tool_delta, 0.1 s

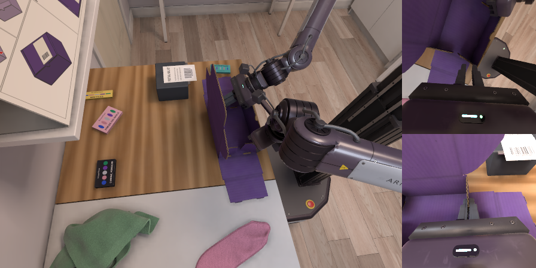R 90 642 457, -76 62 -17, -21 0 98, 2. L 192 559 275, -2 97 23, 87 -9 48, 14. Base. Camera 668, 3 88 47, 100 -4 0

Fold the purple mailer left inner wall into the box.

R499500500500500500498 L479484496495505484495 B500500500
